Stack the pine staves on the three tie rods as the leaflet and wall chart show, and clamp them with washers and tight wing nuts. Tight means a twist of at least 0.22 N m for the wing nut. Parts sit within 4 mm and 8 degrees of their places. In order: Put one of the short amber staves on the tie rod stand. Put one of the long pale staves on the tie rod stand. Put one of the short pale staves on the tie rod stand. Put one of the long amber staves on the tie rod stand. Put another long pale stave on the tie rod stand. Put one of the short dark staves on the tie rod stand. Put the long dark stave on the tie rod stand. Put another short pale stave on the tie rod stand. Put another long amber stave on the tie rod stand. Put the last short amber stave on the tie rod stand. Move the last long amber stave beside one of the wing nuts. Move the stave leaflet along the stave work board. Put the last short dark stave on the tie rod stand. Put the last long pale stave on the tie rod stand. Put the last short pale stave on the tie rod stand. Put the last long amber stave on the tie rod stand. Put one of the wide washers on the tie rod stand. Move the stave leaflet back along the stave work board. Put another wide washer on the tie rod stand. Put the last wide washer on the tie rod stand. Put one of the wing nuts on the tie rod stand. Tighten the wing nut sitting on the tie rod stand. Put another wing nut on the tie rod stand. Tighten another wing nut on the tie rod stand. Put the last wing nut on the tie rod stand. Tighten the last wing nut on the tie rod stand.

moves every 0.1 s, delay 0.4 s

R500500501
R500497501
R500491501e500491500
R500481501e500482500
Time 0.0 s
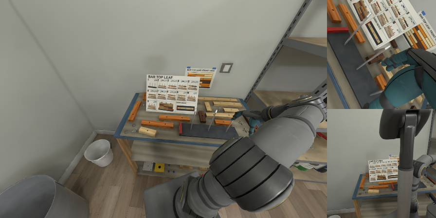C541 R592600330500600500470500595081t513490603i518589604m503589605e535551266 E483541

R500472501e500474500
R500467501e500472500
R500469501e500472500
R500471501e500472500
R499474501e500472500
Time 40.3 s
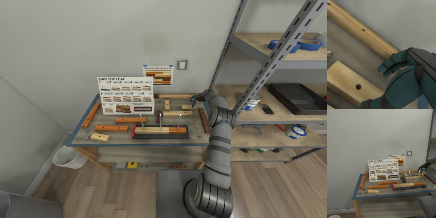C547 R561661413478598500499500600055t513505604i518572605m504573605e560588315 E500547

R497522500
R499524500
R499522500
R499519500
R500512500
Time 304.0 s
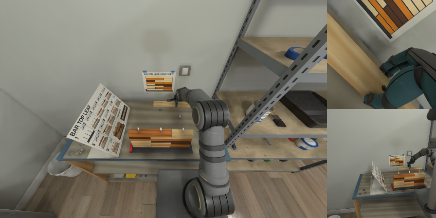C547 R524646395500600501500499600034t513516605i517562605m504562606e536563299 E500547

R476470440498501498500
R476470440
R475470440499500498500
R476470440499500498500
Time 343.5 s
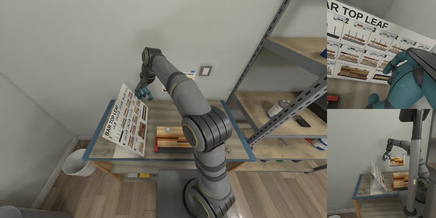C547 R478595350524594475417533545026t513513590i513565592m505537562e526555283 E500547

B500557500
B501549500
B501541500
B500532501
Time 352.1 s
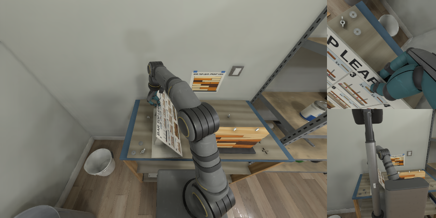C547 R494614360550587502414550497000t513534604i518544606m504544604e524560292 E500547

R506497500500499502500
R511494500500499505500
R519490501500500508500
R526487501500500510500
R531485501499500512500
R534485501499500514500
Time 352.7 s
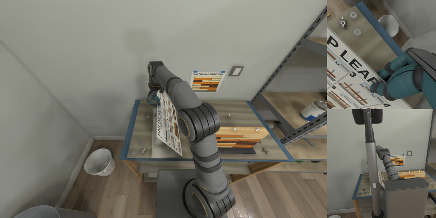C547 R494613360549587502413549497000t513534604i518544606m504544604e525560292 E500547

R532484501499500513500
R527483501500500510500
R517480500500500506500
R508477500
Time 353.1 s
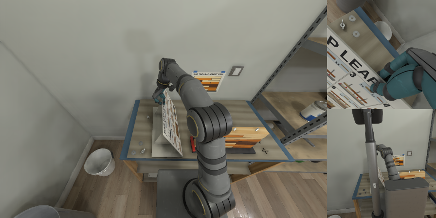C547 R502610361538592502408539497000t513534604i518544606m504544605e530557289 E500547

R503474500
R501473500
R501480500
hold
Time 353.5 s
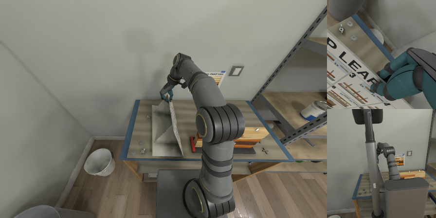C547 R509604361528596501404528497000t513534604i518543606m504545605e535556287 E500547

R501496500
hold
hold
R509498508500509500500
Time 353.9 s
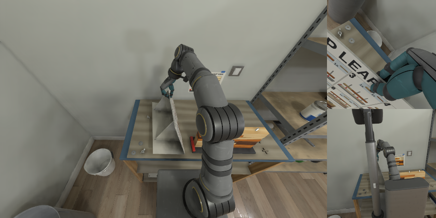C547 R510597361527596501404527497000t513534604i518543606m504545605e535556288 E500547

R517497515500519500500
R524497521500528500500
R526498522500532500500
R525498522500534500500
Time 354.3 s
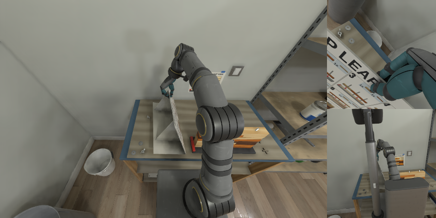C547 R510596361528596501404528497000t513534604i518543606m504545605e535556288 E500547

R523498521500535500500t505529484m500490495
R522498520500535500500
R521499519500535500500
R520499519501534500500
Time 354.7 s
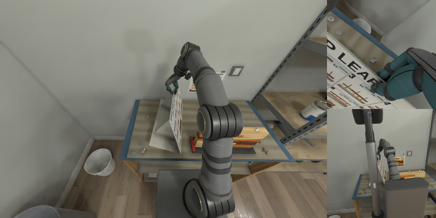C547 R517596367526596492407528526000t512534604i518543606m504545605e536557290 E500547

R520499520501534500500
R520499520501534499500
R520499521500535499500
R521499522500535500500
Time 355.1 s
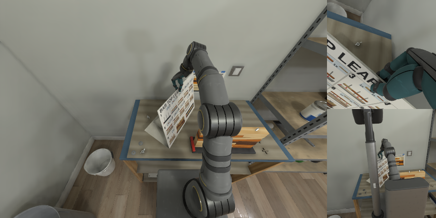C547 R525596374520596481428528564000t513534604i518543606m504545605e537558292 E500547

R521500524500535500500
R522500525500533500500
R522501524500529500500
R516500518501520500500
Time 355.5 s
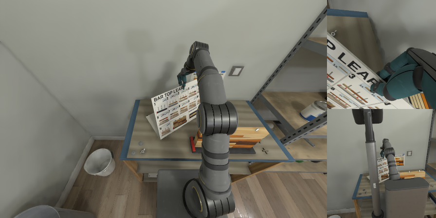C547 R530596380513596476455528585000t513534604i518543606m504545605e536559293 E500547

R509500509
hold
hold
hold
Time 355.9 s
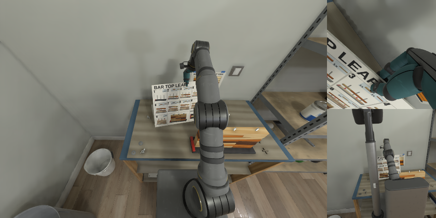C547 R537596389502596472491528596000t513534604i518543606m504545605e537565302 E500547

hold
hold
Rt506529484
hold
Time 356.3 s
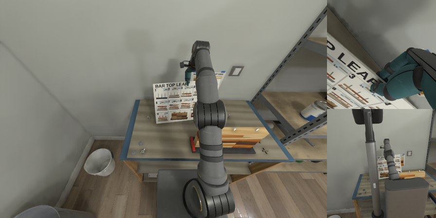C547 R538596389502596473494527596000t513534604i518543606m504545605e537565302 E500547

hold
R501509500499502500500
R501519500499503500500e493497496
R501525500499503500500e492496495
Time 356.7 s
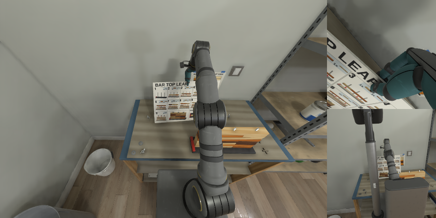C547 R538596389502596473494527596000t513534604i518543606m504545605e537565302 E500547

R500524501e494497495
R500519503501501500500e496499497
R500515507502500500500
R500512514505500500500
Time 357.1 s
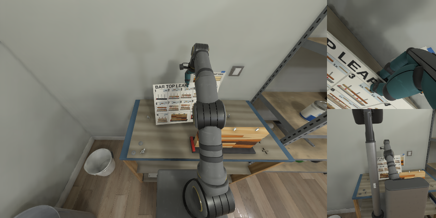C547 R538601390501596472496528596000t513534604i518543606m504544605e535565301 E500547

R500510521507500500500
R499510526509500500500
R499511527509500500500
R499511524508500500500
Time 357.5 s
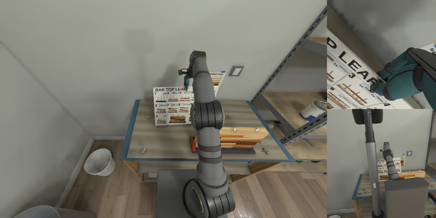C547 R538607392501597474497526597000t513534604i518543606m504544605e534565301 E500547

R500510521507500501500
R500508516506500501500
R501507512505500501500
R501504507
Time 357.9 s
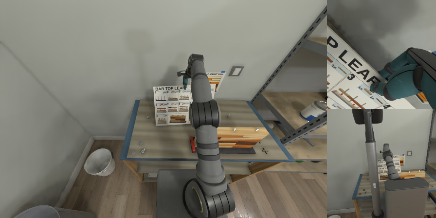C547 R537611399501598482497518598000t513534604i518543606m504545605e534568304 E500547

hold
hold
R501501501
hold
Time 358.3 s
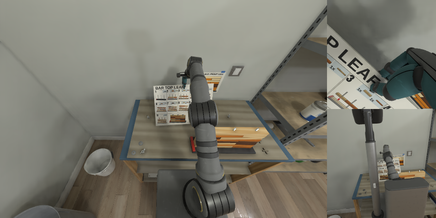C547 R537613405500599488497512599000t513534604i518544606m504544605e534571307 E500547

hold
Rt503516494i499488496m500495498
Rt501500500i500499500m500499500
Rt500499500i499500500m500501500
R501502500t500499499i499500499m500502499
R501501500501500500500t500499499i499501499m500503499
Rt500499500i500501499m500503500
Rt500493500i500508499m500508501
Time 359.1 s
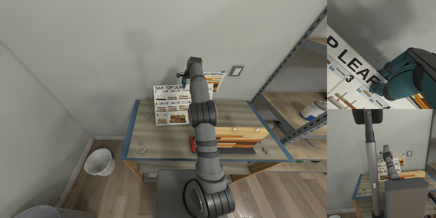C547 R537613405500599488497512599000t514533605i520546607m504545605e534571307 E500547

Rt500487500i500516498m500513501
Rt500482499i500523495m500515500
Rt500483500i499520498m499516500
Rt500490500i499511500m499512500
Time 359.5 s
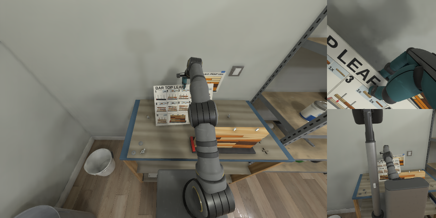C547 R537614406500599489497511599006t513529605i518547607m504548605e534571307 E500547

Ri500503502
hold
hold
Ri500499500
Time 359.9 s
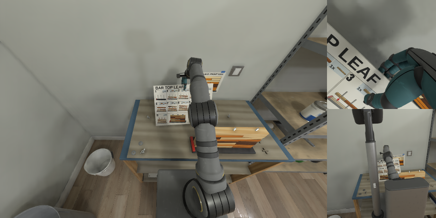C547 R537614406500599489497511599040t513513604i518567604m504563605e534571307 E500547

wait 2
R501496500501500500500
R500491500503500500500
R500484501505500500500
R500478501506500500500
R501472501508500500500
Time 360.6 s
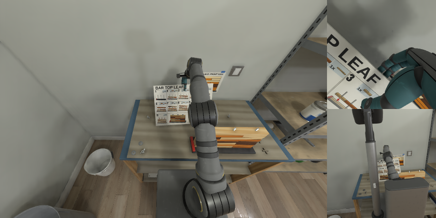C547 R537614406500599489497511599049t513508604i518570605m503570605e534571307 E500547

R501469502509500500500
R501476501
hold
hold
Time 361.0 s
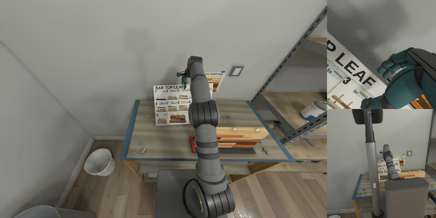C547 R537610406500600494497506600049t513508604i518570605m503570605e534569305 E500547

hold
R501499500
hold
R498500494
